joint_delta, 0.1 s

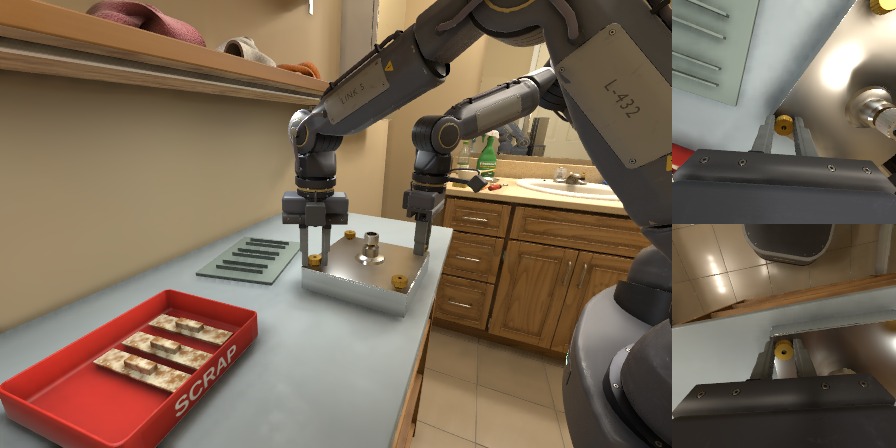R joints -10 50 35 89 -45 69 -131, 453 27 59, 0 0 -100, -23 97 0, 25. L joints -16 43 -24 76 -4 62 136, 564 226 58, 1 -1 -100, -69 -72 0, 25. Torso joints 462. Base. Camera 185 593 301, 63 -71 -31, -74 -68 3

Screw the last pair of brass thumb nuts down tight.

R463482438501544475766499 L536492565498446507241499
